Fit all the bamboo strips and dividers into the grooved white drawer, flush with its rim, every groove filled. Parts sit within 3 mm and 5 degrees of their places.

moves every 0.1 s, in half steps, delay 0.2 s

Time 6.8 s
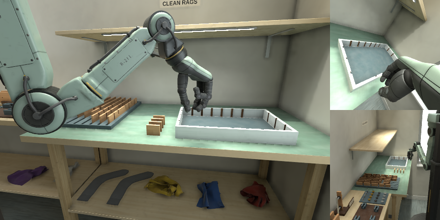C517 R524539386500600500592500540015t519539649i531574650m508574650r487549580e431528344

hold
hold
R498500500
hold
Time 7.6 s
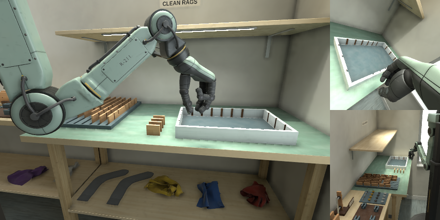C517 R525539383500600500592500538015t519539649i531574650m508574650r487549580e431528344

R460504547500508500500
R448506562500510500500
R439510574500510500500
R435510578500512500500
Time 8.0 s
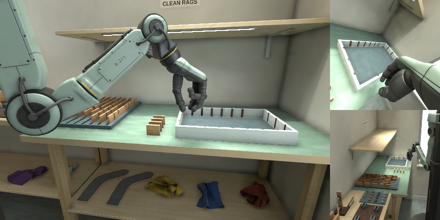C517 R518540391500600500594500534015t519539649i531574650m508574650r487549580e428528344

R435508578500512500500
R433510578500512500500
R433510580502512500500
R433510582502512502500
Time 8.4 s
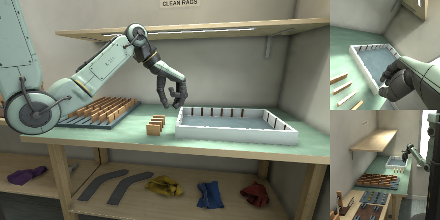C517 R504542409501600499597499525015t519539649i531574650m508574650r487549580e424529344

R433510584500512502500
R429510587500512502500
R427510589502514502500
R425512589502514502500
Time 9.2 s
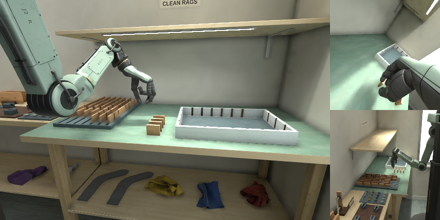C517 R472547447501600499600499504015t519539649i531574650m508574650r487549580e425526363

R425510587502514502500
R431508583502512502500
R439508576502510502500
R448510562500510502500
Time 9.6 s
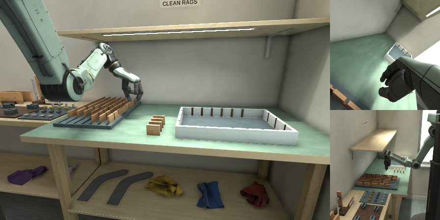C517 R455549467501600499600499493015t519539649i531574650m508574650r487549580e421520382

R458512548500508502500
R473514533
R485514519502502500500
R492508508
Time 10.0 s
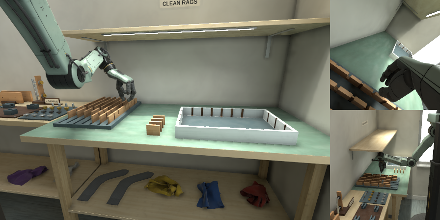C517 R445552481501600499599499486015t519539649i531574650m508574650r487549580e417512396

hold
hold
R502500500
R500504500
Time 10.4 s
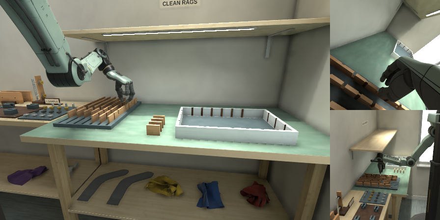C517 R443553482501600499599499485015t519539649i531574650m508574650r487549580e416510398

R496514500500498502500
R494524500
R496528500
R498526500502500500500
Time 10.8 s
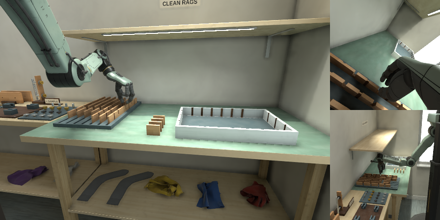C517 R443555482500600499599500486015t519539649i531574650m508574650r487549580e416511398

R500526498
R500524498
R500518498
R500510500
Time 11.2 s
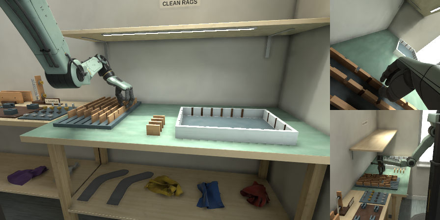C517 R442562482500600500599500486015t519539649i531574650m508574650r487549580e416511397

hold
hold
Rt500502500i500498500m500499500
Rt500505500i500495500m500496500
Rt500506500i500494500m500495500
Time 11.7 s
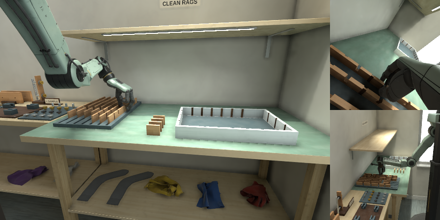C517 R442563482500600500599500486015t519539649i531574650m508574650r487549580e416511396

Rt500506500i500494500m500495500
Rt500505500i500493500m500495500
Rt500500499i500499499m500494499
Rt501507498i499496498m500498499r500500499
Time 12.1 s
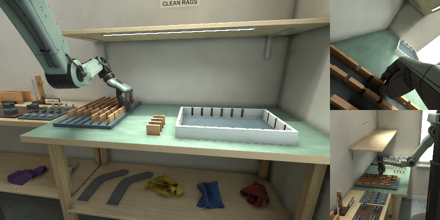C517 R442563482500600500599500486005t519544649i531568651m508569650r487549580e416511396

Rt501515495i498494497m500496497r500500497
Rt502521493i498491497m500494496r500500496
Rt502520493i498490497m499493496
Rm499492496r500500497
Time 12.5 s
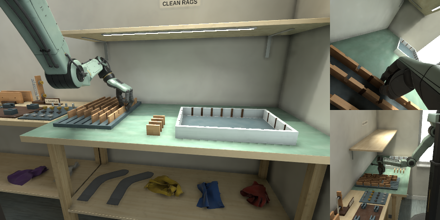C517 R442563482500600500599500486003t519545649i531567650m508567650r487549578e416511396

Ri498490496r500500497
Rr500500497
Rr500497498
Ri499492497
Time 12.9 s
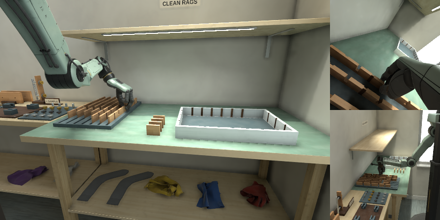C517 R442563482500600500599500486002t519545649i531567650m508567650r487549574e416511396

Rr500497498
hold
hold
hold
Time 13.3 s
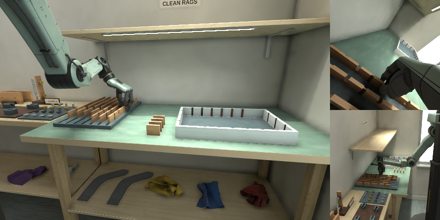C517 R442563482500600500599500486002t519545649i531567650m508567650r487546572e416511396

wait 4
R500496500
R500490500
R500480500
R500472498
R500466498
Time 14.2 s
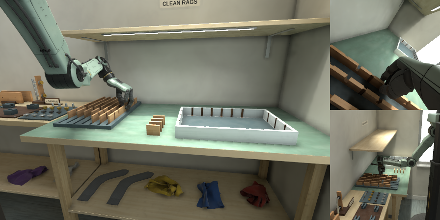C517 R442563482500600500599500486002t519545649i531567650m508567650r487545571e416511397

R500464500
R500464500
R502464498
R514464491498494500500
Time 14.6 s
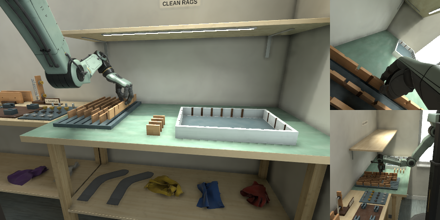C517 R442556482500600500599500486002t519545649i531567650m508567650r487545571e416511397

R533466481500488500500
R559478464500480500500
R582490451500470500500
R594498444500466498500
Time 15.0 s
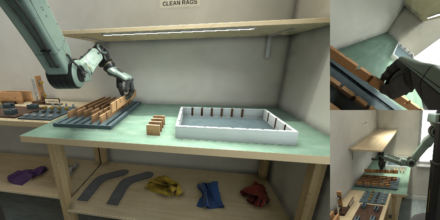C517 R446548480500600500600500491002t519545649i531567650m508567650r487545571e417512395

R600500442500464498500
R600500440500464498500
R600498440500464498500
R600500440500464498500
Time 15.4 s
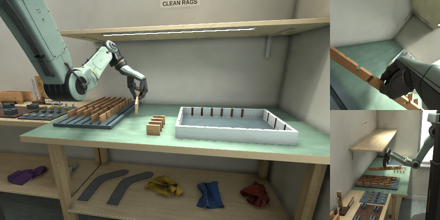C517 R466547468500600500599500516002t519545649i531567650m508567650r487545571e425520380

R600500440500464498500
R598500442500464498500
R596500444502464498500
R594500444502466498500
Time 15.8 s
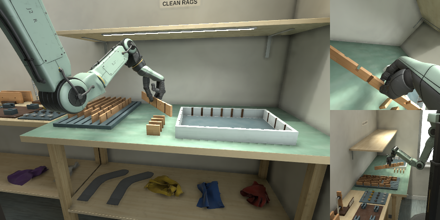C517 R488547455500600500590500543002t519546649i531567650m508567650r487545571e431525366

R594498444500466498500
R598498442500464498500
R600500442500464498500
R600500440500464498500
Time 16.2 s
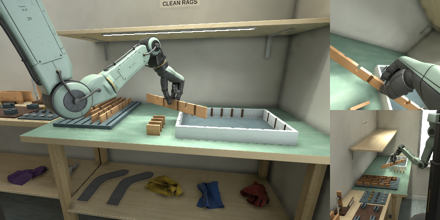C517 R510547442501600501575499566002t519546649i531567650m508567650r487545571e437525360

R600498440500464500500
R600498440500464500500
R600500440500464498500
R596500444500466498500
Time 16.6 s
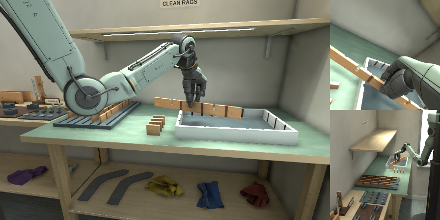C517 R532547429500600502553498585002t519546649i531567650m508567650r487545571e451522359

R588498447500468500500
R574498455502472498500
R561502464500478498500
R545506474500484498500
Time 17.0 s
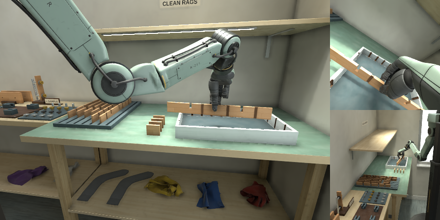C517 R553547416500600502529498596002t519546649i531567650m508567650r487545571e471513357

R529510483500490500500
R514508491500494500500
hold
R500500500
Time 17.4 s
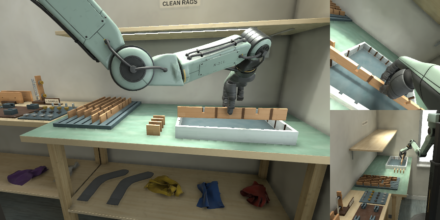C517 R564549410500600503516497599002t519546649i531567650m508567650r487545571e482505356

hold
hold
R500502500500502500500
R500504500502504500500
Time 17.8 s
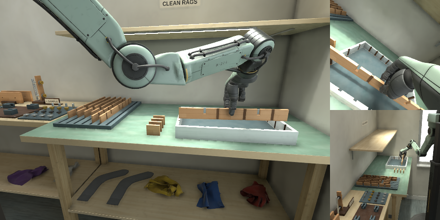C517 R565549409500600503515497599002t519546649i531567650m508567650r487545571e483505356

R500504500
R500504498502502500500
R500506500
R500506500
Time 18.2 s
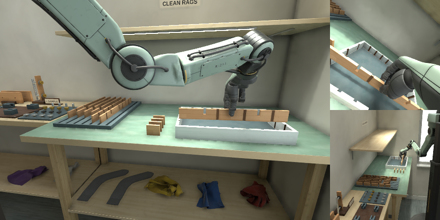C517 R565550409500600504516496599002t519546649i531567650m508567650r487545571e482505355

R500506500
R500506500
R500506500
R500508500
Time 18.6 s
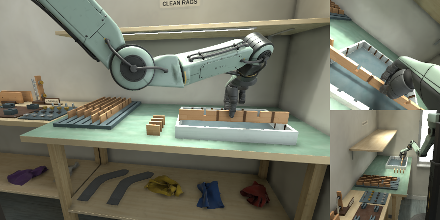C517 R565551409500600505517496598002t519546649i531567650m508567650r487545571e482506355

R500512500
R498516500
R498512500
R500504500
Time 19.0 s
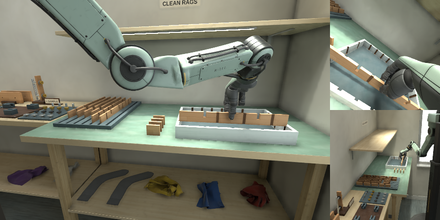C517 R565553409500600505517496598002t519546649i531567650m508567650r487545571e482506355

hold
hold
R500504500
R500512500
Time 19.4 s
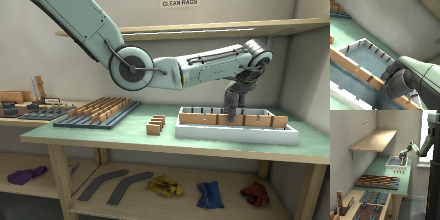C517 R565555409500600505517496598002t519546649i531567650m508567650r487545571e481506355

R500520500
R500524500
R500524500
R500522500
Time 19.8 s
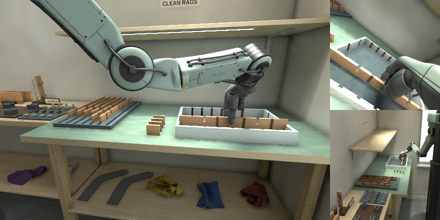C517 R565559409500600504517496598002t519546649i531567650m508567650r487545571e481506355

R500518500
R500512500
hold
hold
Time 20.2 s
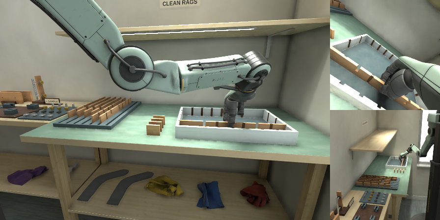C517 R565563409500600505517495598002t519546649i531567650m508567650r487545571e481506355

hold
Rt501510497i499496499m500496498
Rt500501500i500500501m500499500
R500498500t500499500i500501500m500501500
hold
Rt500500499i500501499m500501499
Rt500499500m500501500
R498494500t500495500i500505500m500505500
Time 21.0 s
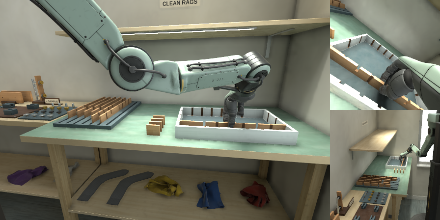C517 R565563409500600505517496598006t519543649i532568651m508569650r487545571e481506355

R498486500t500494500m500505500r500501504
R500466500t500496500i499504500r500501505
R496446502t500499500m500501500r500502507
R475446513502492500500r500502505
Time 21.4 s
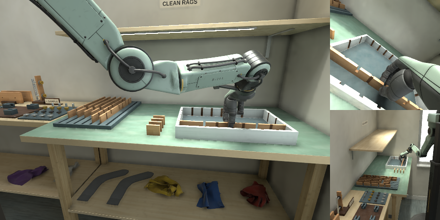C517 R565562409500600505517495598014t519539649i532572650m508573650r487545572e481506355

R449462528504482502500m500499500
R422480545504472502500
R402496554506464500500
R394500558506462500500
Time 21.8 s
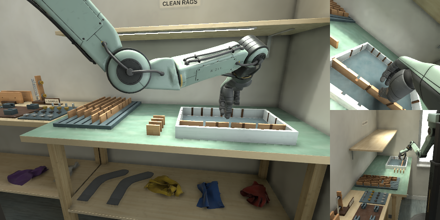C517 R559551412500600506511494599016t519538649i531574650m508574650r487548579e479508356

R392502560506462502500
R392502560506462502500
R392502560506462504500
R394500560506462504500
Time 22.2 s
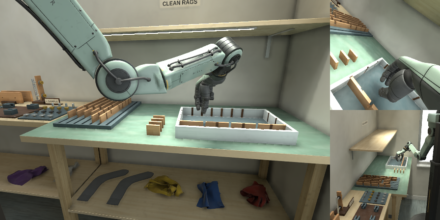C517 R537550425498600510483490598016t519538649i531574650m508573650r487548579e469513359

R394502560506462504500
R392502560506462504500
R392500560506462504500
R394500560506462506500
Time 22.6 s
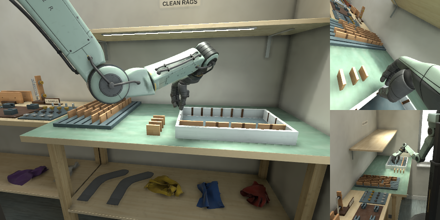C517 R513550439494599513456486589016t519538649i531574650m508573650r487548579e462516364

R394502560504462506500
R394502562506462506500
R394500562506464506500
R394500560504464506500
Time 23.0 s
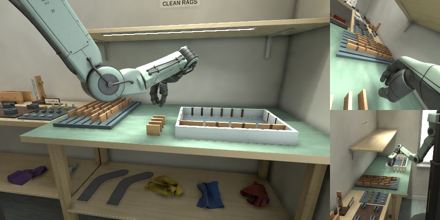C517 R489550452487598513433482572016t519538649i531574650m508573650r487548579e456516371

R394500562504462506500
R394500562504462506500
R394500560504464506500
R400500558504464506500
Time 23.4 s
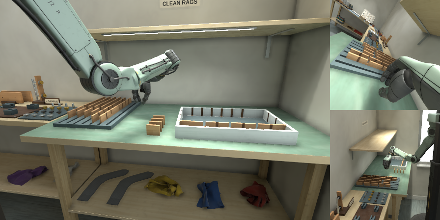C517 R465551466480597511416477549016t519538649i531574650m508573650r487548579e452514382

R408502555502466506500
R420506547502472506500
R437512536502480504500
R463520521502488502500
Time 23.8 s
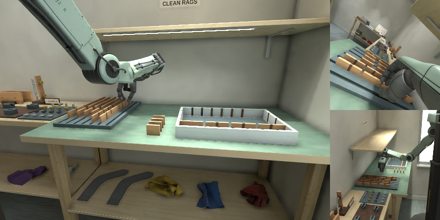C517 R442551478474596506407473524016t519538649i531574650m508573650r487548579e448507396

R486524507
R498516502
R502506500
hold
